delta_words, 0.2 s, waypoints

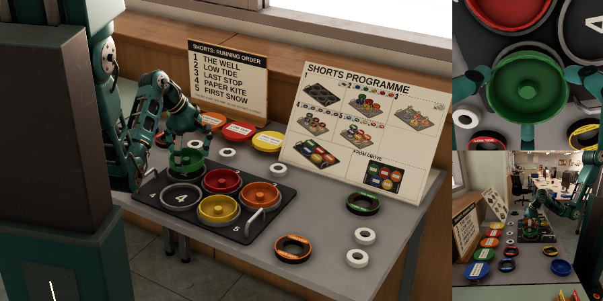R -134 885 1396, 0 100 0, -96 0 -29, 93, tips 0 -55 153, 48 28 152, -47 27 153. Base. Camera 954, -1 53 85, 100 2 0

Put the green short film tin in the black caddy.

R left 1 down 13 tipaway 0 close 15t500507500i486492499m513492499 B500500500
